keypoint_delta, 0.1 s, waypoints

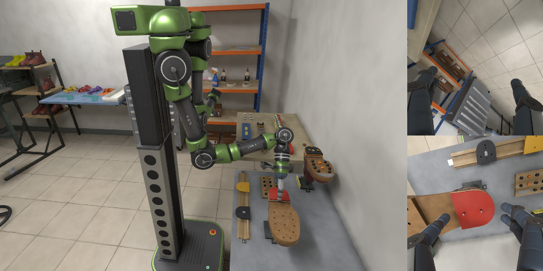R 309 678 726, 4 100 -1, 25 0 97, 91, tips 0 -55 145, 12 54 146, -12 54 146. L 21 698 1534, 6 88 48, -79 33 -52, 126, tips 0 75 145, 12 -74 147, -12 -74 147. Base. Camera 1703, -2 48 88, 100 3 0

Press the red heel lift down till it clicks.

R503494518506500494485500508t500499500i500501500m500500500 L500500500 B500500500
